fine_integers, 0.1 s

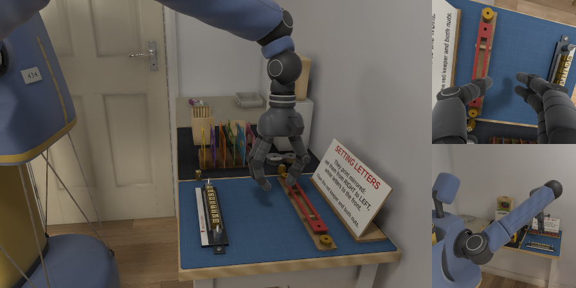R 894 -319 79, 0 -17 -99, -95 -31 5, 46, tips 0 -35 177, 15 33 178, -15 33 178. Base. Camera 792 -1012 481, -6 91 -41, 100 7 0
89420,-31898,7871,24344,-17603,1511,4610,0,-3535,17661,1517,3311,17839,-1517,3340,17836,0,0,0

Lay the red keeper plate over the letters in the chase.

94022,-32582,7337,24402,-19345,534,4652,0,-3473,17725,1517,3338,17851,-1517,3416,17827,3,0,-3
